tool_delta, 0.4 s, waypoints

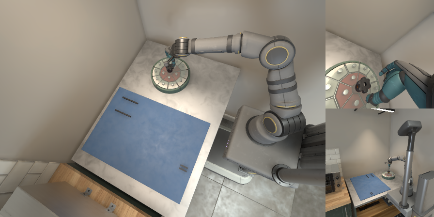R -30 686 540, 0 100 0, -44 0 90, 38, tips 12 5 105, 12 73 105, 5 37 62. Base. Camera 855, -10 93 36, 99 10 0

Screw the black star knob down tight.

R486466447501500483501t500500500i500500500m500500500 B500500500
